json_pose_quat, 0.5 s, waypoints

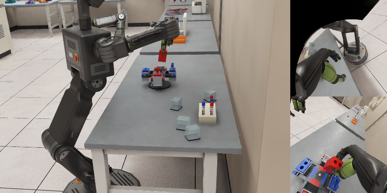R 539 31 1076, -13 9 -99, 60 80 -1, 33, tips 15 21 124, 24 69 126, 6 69 125, -10 43 56, -22 42 51. L 387 361 1044, 0 0 -100, 67 74 0, 55, tips 15 -12 124, 24 -81 125, 6 -82 126, -10 -40 66, -22 -39 59. Base. Camera -639 -1641 1606, 48 79 -38, 84 -54 -5
{"right": {"position": [0.539, 0.031, 1.076], "rotation": [0.074, -0.316, -0.946, -0.022], "gripper": 0.033, "thumb": [0.015, 0.021, 0.124], "index": [0.024, 0.069, 0.126], "middle": [0.006, 0.069, 0.125], "ring": [-0.010, 0.043, 0.056], "little": [-0.022, 0.042, 0.051]}, "left": {"position": [0.387, 0.361, 1.044], "rotation": [0.001, 0.360, 0.933, -0.002], "gripper": 0.055, "thumb": [0.015, -0.012, 0.124], "index": [0.024, -0.081, 0.125], "middle": [0.006, -0.082, 0.126], "ring": [-0.010, -0.040, 0.066], "little": [-0.022, -0.039, 0.059]}, "base": [0.000, 0.000, 0.000]}

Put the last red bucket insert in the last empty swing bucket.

{"right": {"position": [0.556, 0.075, 1.036], "rotation": [0.077, -0.349, -0.934, -0.030], "gripper": 0.018, "thumb": [0.016, 0.039, 0.120], "index": [0.023, 0.060, 0.124], "middle": [0.006, 0.061, 0.123], "little": [-0.022, 0.042, 0.050]}, "left": {"position": [0.386, 0.360, 1.044], "rotation": [0.001, 0.360, 0.933, -0.001], "gripper": 0.056, "thumb": [0.014, -0.011, 0.124], "index": [0.024, -0.082, 0.125], "little": [-0.021, -0.040, 0.058]}}
